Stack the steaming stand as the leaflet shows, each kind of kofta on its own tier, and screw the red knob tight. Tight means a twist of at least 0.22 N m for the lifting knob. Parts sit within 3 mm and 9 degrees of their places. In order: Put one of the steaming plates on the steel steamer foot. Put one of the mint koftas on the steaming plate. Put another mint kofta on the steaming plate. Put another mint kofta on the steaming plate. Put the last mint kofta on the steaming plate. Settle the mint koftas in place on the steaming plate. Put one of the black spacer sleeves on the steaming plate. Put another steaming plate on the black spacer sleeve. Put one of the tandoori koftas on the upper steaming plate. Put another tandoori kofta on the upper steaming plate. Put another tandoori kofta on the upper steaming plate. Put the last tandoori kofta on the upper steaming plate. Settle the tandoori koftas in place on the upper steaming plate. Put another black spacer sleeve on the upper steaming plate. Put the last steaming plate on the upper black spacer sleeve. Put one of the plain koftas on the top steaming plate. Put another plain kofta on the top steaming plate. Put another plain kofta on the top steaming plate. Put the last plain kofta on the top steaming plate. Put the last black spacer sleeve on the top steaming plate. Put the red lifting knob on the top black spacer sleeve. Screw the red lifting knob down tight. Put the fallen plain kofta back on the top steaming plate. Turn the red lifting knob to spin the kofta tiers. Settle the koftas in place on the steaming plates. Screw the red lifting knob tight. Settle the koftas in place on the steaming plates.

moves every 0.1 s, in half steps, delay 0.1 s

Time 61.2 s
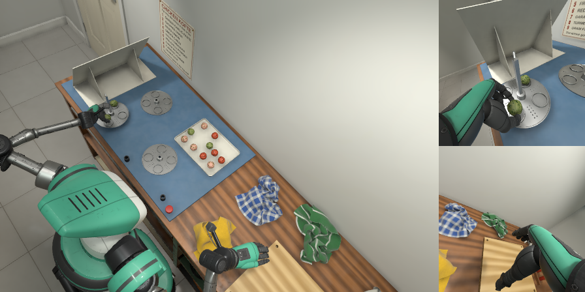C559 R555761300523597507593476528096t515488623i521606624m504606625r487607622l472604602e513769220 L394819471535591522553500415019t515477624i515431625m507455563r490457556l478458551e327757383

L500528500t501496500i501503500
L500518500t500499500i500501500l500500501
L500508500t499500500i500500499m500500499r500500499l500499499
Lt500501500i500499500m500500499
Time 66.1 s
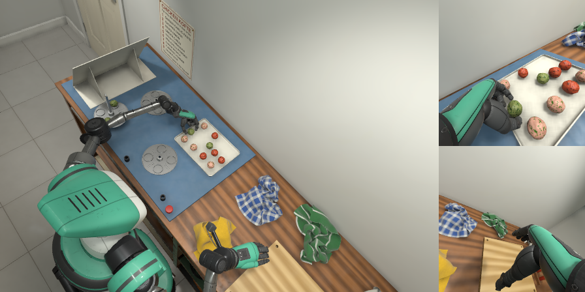C559 R555761300523597507593476528096t515488623i521606624m504606625r487607622l472604602e513769220 L501830468519591462411500455025t515481624i515425625m506456574r490460566l478461559e398790433

L500500500t500496500i500505500
Lt500496500i500505500
Lt500498499i500503499
Lt500494498i500507498m500500498r500499498l501499498
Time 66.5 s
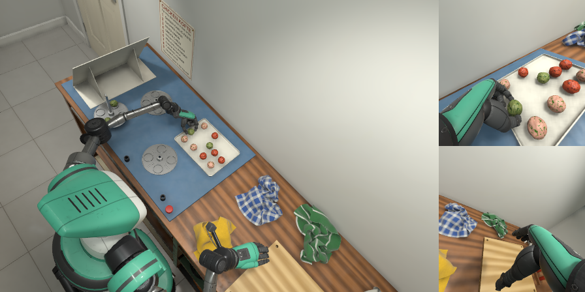C559 R555761300523597507593476528096t515488623i521606624m504606625r487607622l472604602e513769220 L501830468519591462411500455020t515478625i515429626m506456574r490460566l478461559e398790433

Lt500490498i501510498m500500497r500500497
Lt501490498m500500497l501499497
Lt501489498i501510498m500500497r500500497
Lt501489498i501511498m500500497r500500497l500500498
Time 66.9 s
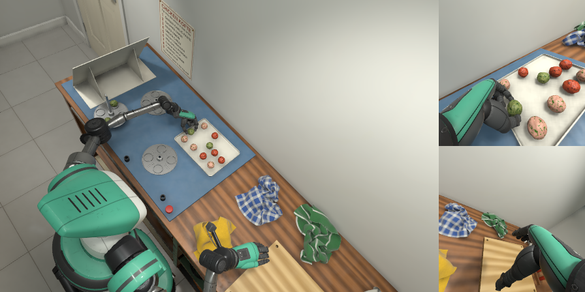C559 R555761300523597507593476528096t515488623i521606624m504606625r487607622l472604602e513769220 L501830468519591462411500455019t515477624i515430625m506456571r490460563l479460557e398790433

L497488500500498500500m500500497r500500497l500500498
L490468498500496500500t501488498m500500497r500500497l500500498
L470454495500490500500m500500497r500500497l500499498
L442456489500478500500m500500497l500499498
